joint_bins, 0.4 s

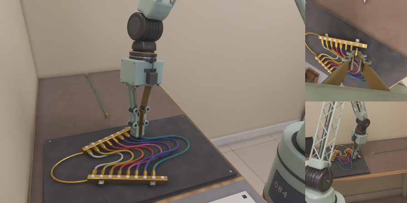R joints 38 29 126 32 30 2, 551 -295 46, 15 22 -96, -91 -35 -22, 11. Torso joints 7. Base. Camera 751 384 547, -31 -82 -48, -94 34 2

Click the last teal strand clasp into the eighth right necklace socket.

129 131 125 128 128 127 0 128 128 128 128
